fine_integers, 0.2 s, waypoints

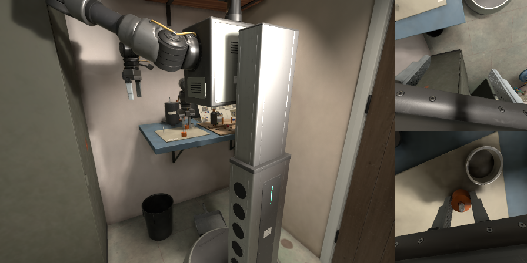R 568 -72 28, 0 0 -100, -22 -97 0, 33. L 400 299 276, 0 0 -100, -83 55 0, 110. Base. Camera -523 543 356, 80 -52 -28, -55 -83 -3
56845,-7234,2791,-31217,3522,36,3258,39998,29941,27643,-14871,27661,-55,11000,0,0,0

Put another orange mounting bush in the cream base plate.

56746,-7256,2475,-31221,3526,2,2772,39997,29953,27636,-14870,27661,-56,11000,2,0,-1
